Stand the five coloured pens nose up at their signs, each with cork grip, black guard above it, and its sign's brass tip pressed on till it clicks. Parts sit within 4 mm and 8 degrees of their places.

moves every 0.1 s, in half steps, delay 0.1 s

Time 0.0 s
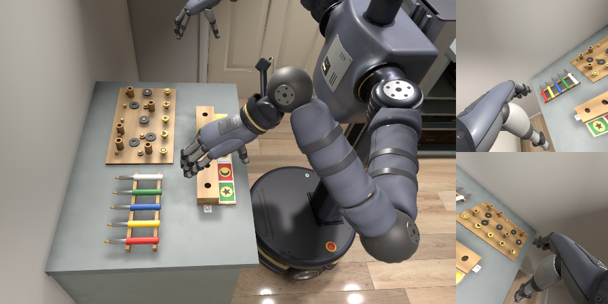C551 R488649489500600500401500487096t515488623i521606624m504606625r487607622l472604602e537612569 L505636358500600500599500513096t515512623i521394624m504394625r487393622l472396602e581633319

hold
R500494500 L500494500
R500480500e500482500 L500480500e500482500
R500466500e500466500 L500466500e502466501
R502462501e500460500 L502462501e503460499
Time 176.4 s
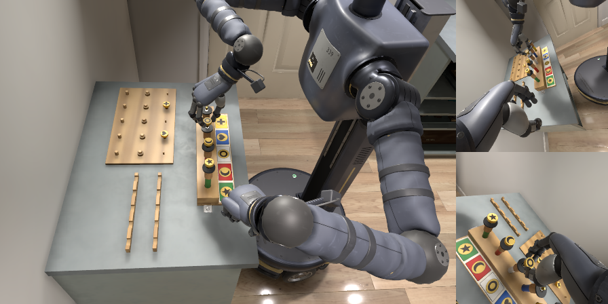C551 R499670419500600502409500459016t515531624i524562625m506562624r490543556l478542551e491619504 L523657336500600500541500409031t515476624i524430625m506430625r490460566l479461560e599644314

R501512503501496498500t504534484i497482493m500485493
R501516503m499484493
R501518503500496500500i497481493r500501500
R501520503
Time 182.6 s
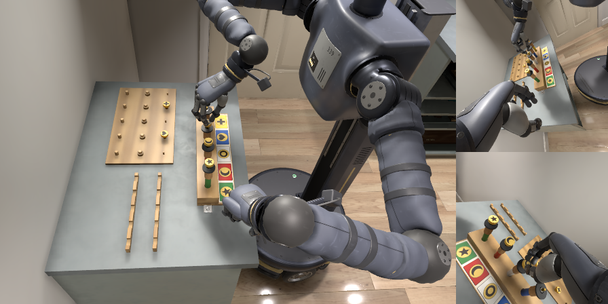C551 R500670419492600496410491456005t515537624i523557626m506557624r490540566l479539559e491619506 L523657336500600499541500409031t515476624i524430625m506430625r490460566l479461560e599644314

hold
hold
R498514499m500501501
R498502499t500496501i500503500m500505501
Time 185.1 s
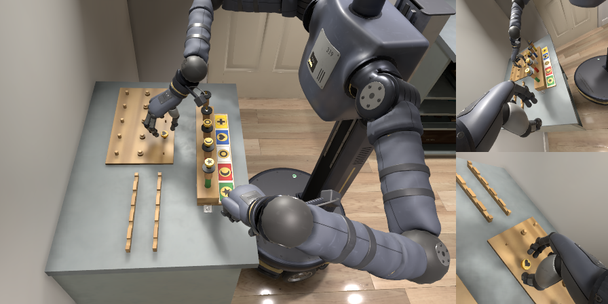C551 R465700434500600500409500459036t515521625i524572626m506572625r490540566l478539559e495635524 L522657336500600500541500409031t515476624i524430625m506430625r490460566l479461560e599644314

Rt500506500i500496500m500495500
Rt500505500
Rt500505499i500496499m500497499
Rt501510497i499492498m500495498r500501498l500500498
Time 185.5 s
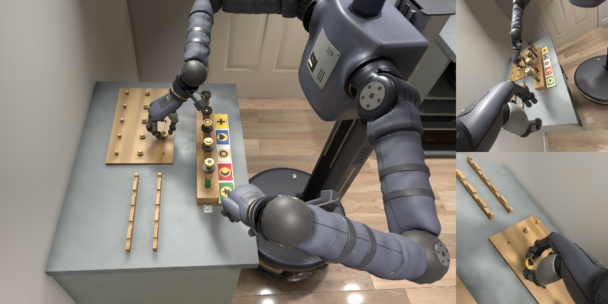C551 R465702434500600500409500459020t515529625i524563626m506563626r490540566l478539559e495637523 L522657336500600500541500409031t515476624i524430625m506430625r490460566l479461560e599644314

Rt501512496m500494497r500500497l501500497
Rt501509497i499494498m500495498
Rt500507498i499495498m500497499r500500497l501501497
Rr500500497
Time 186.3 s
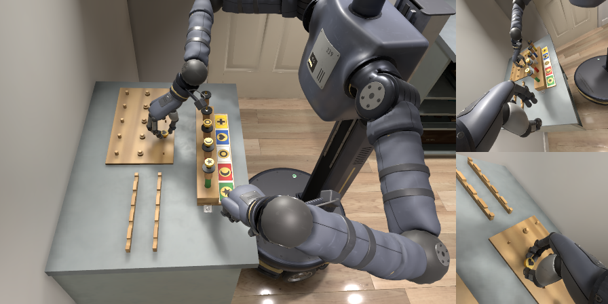C551 R465700434500600500409500459017t515530624i524562625m507562625r491540560l479540554e495636524 L522657335500600500541500409031t515476624i524430625m506430625r490460566l479461560e599644314

R527412502m499493497e496446509
R541410505t501513496i498492497l500501499
R554416506t501510497i498493498m500495498r499501499l500501499
R561420504t501508498i499495498m500497499
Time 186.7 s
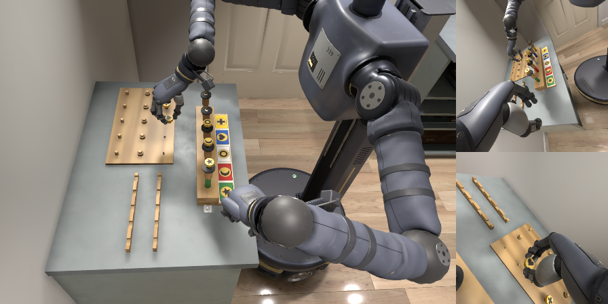C551 R471683434499600500409499459016t515530624i524561626m506561625r491541557l479541552e494626526 L522657335500600500541500409031t515476624i524430625m506430625r490460566l479461560e599644314

R566426502t501508498r499501499
R572448498r500502499e498466484
R577474496t501509498e496474477
R566498502501498498500t501510498i499494499
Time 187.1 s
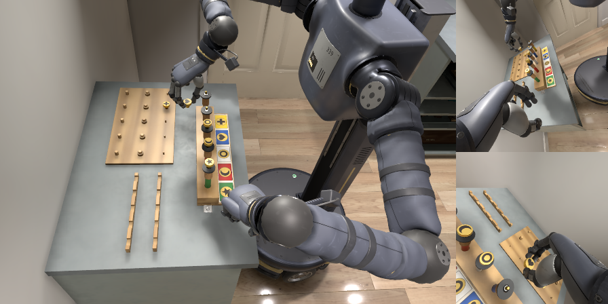C551 R486668435499600500409499460017t515529624i524561625m506561625r490542556l478542551e494618525 L522657336500600500541500409031t515476624i524430625m506430625r490460566l479461560e599643314

R549512511m500496498
R524510509t501510497i499494498
R507504505t501508498i499495498m500497499
Rt501506499i499496499m500498500
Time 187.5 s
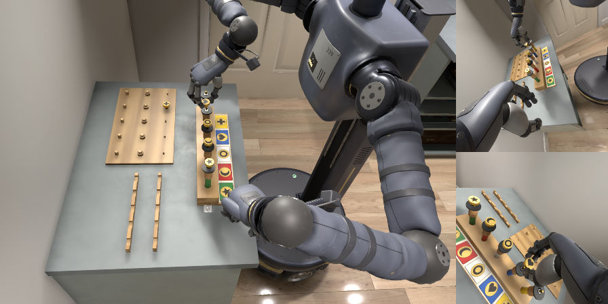C551 R497668436500600500409500459017t515529624i524561626m506561625r490543556l478542551e494618524 L522657336500600500541500409031t515476624i524430625m506430625r490460566l479461560e599644314

Ri499496499r500499501l500500501
Rt501508498m500497499
R501502503502500494500t501506499m500498499
R502504505502500490500t501504499i499497499r500500501l501499501
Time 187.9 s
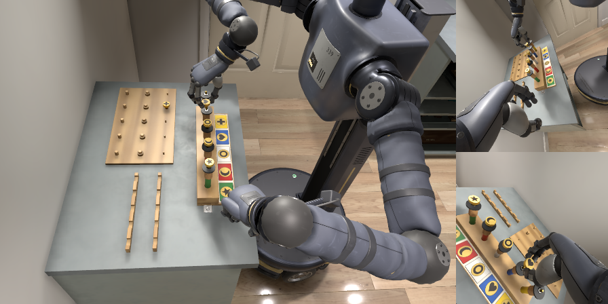C551 R497668436500600500409500459018t515529625i524561626m506562626r490542557l478542552e494618524 L522657335500600500541500409031t515476624i524430625m506430625r490460566l479461560e599644314

R503504503t501503499m500499499r500500502l501499502
R502504501501500498500t500503499r500499503l501499503
R500504500t500503499i500498499r500499503
R500506500t501507498i500496499m500498499
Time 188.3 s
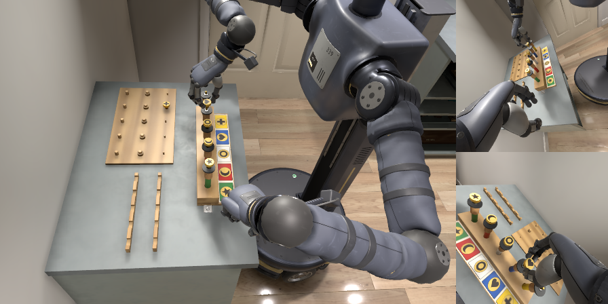C551 R498669437505600501409505459018t515528624i524561626m506562625r490542559l479540554e494618524 L522657336500600500541500409031t515476624i524430625m506430625r490460566l479461560e599644314

R500508500t501512497i499495498m500496499r500500499l500500499
R500508500t501515496i499493498m500495498r500501498l500501498
R499508502t502517495i498491497m500494498r500501497
Rt502517495l500501498
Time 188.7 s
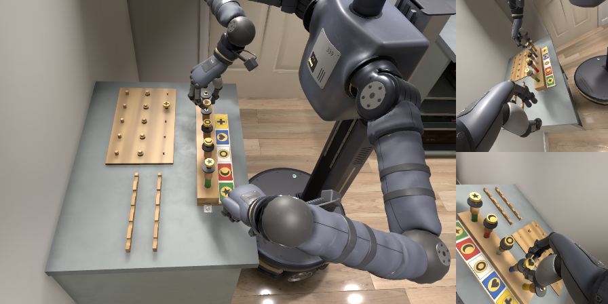C551 R497670437505600501409504459017t515529624i524561625m506561624r490542559l478541554e494619524 L523657336500600500541500409031t515476624i524430625m506430625r490460566l479461560e599644314

Rr499501498l500501498
Rr499501498
hold
R502504501
R500500500
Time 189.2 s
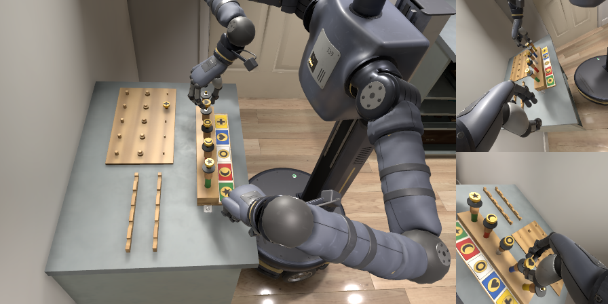C551 R497670437504600501409504459016t515529624i523561625m506561624r490543556l478542551e494619525 L523657336500600500541500409031t515476624i524430625m506430625r490460566l479461560e599644314

R496494499
R494490498t502515496
R496490499
R498496499t501514496i499492498m500495498
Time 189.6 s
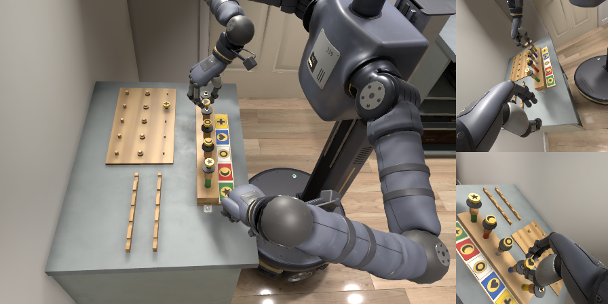C551 R497669436505600501409505459016t515530624i524561625m506561625r490543556l478542551e494618524 L522657336500600500541500409031t515476624i524430625m506430625r490460566l479461560e599644314

Rt501513497
Rt501512497i499493498
Rt501511497m499496499
Rt501509498i499494498m499497499
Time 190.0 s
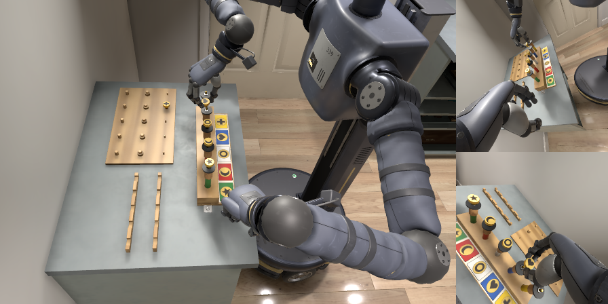C551 R496668436505600501409505459017t515529624i524561626m507561625r490543556l478542551e494618524 L522657336500600500541500409031t515476624i524430625m506430625r490460566l479461560e599644314

R502500501t501507498i499495498m500498499
R503502503496500499500t501506498
R506506507493500497500t501506499i499496499r500500501l501499501
Rt501509498i499495499m500497499
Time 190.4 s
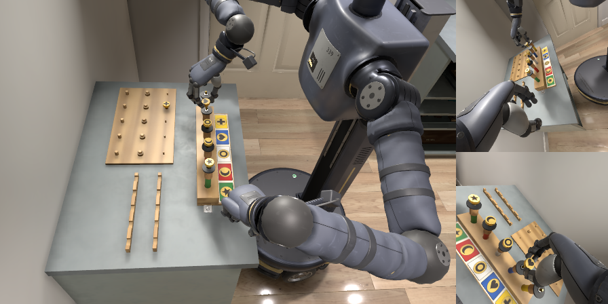C551 R497669436505600500409505459018t515529624i524561625m506561625r490543556l478542551e494619525 L522657335500600500541500409031t515476624i524430625m506430625r490460566l479461560e599644314

R501504503t501514496i499493498m500495498
R501504498498500499500r500500499l500500499
R501506498t501511497m500496499
R500506500t501509498i498494498
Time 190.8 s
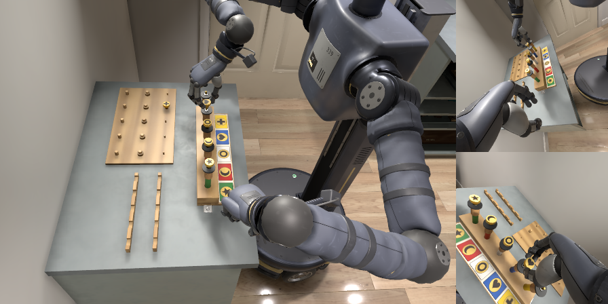C551 R497670437506600497409505459017t515530624i524561626m507561625r490543557l478541552e495620527 L522657336500600500541500409031t515476624i524430625m506430625r490460566l479461560e599644314

R499506502
R499506502t501508498i499495498m500497498
Rt501508498m500498499
hold
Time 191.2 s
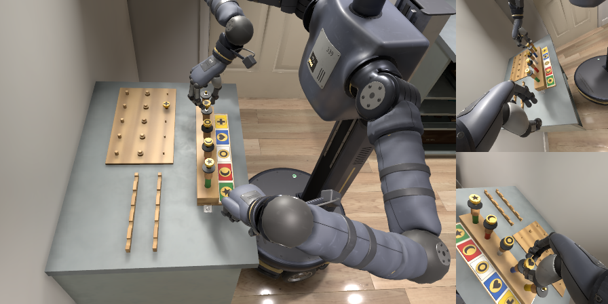C551 R497670437506600497409504459017t515529624i524561625m507561625r490543556l478541551e495621527 L523657336500600500541500409031t515476624i524430625m506430625r490460566l479461560e599644314

Rt502511497i499494498m499496499
Rt502518495i498491498m499493498
R502508501t504528489i497485495m499488495r500500501l500500501
R502512501t504534485i497481493m499485493
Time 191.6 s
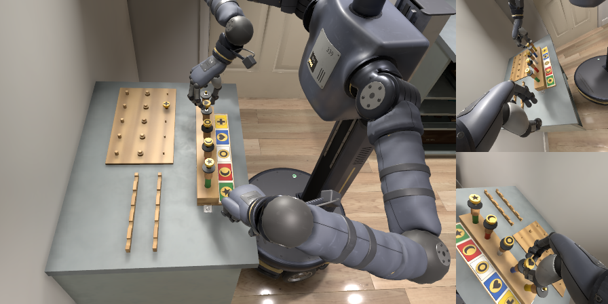C551 R497671437506600497409504459016t515530624i524561625m506561625r490543556l478541551e495621527 L523657336500600500541500409031t515476624i524430625m506430625r490460566l479461560e599644314

R501516503t504534485i497481492r500501500
R501518503i496480491m500484492l501500499
R501520503
R501520503m501485493r500500499
